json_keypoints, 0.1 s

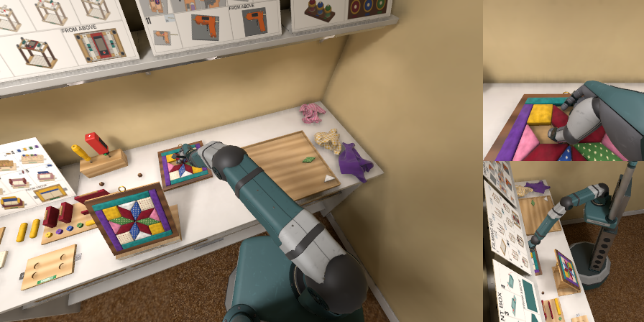R 541 602 28, -9 63 -77, 99 14 0, 28, tips 15 17 125, 15 76 125, 6 44 74. Base. Head 9 56. Camera 10 184 864, 55 9 -83, 15 -99 0
{"arm": {"points": [552.0, 525.8, 120.4, 517.2, 598.4, 28.3, 564.4, 605.2, 28.2], "thumb": [15.1, 17.3, 124.5], "index": [14.9, 76.4, 125.3], "middle": [5.9, 43.7, 74.0]}, "base": [0.0, 0.0, 0.000], "head": [0.154, 0.977]}

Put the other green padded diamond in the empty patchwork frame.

{"arm": {"points": [552.2, 525.1, 131.3, 511.8, 596.8, 39.2, 570.3, 605.3, 39.1], "thumb": [15.1, 9.6, 124.5], "index": [14.9, 84.1, 125.3], "middle": [5.7, 43.8, 74.2]}, "head": [0.155, 0.977]}
